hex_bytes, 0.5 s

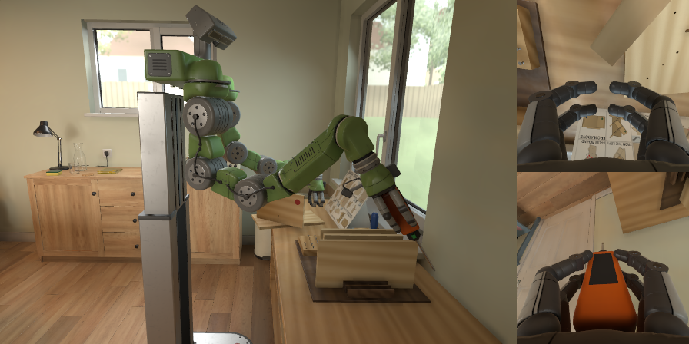R 350 256 673, 54 82 -20, 35 0 94, 28, tips 18 -21 144, 18 23 145, -18 27 146, -18 -24 145. L 311 499 1515, 2 100 1, -12 -1 99, 15, tips 19 15 130, 18 -16 130, -18 -16 130, -18 16 131. Base. Camera 1362, 0 20 98, 100 -1 0

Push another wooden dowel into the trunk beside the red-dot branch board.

8007FC802800800800E428008008008008008008008008008008008007E63407BE822809C7BE17800800800800800800800800800800800800800800800
